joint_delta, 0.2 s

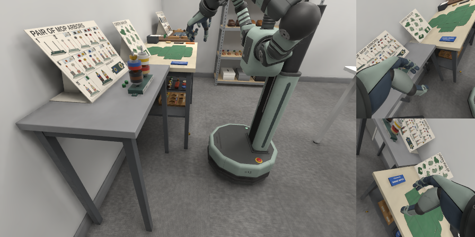R joints 170 62 65 118 83 -31 -51, 373 -266 1039, 2 0 -100, 94 35 2, 58, tips 12 4 105, 20 74 106, 5 74 105, -8 34 56. L joints 159 65 64 103 75 -41 -56, 405 259 1037, -15 -30 -94, -91 42 1, 44, tips 13 -11 104, 20 -68 106, 5 -68 105, -8 -34 55. Torso joints 545. Base. Camera 405 1015 1150, 9 -81 -57, -99 -11 0

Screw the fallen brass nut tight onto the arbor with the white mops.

R498498500499499501500501t500500500i500500500m500500500r500500500 L499500499498499500498499t500500500i500500500m500499500r500500500 B470463500
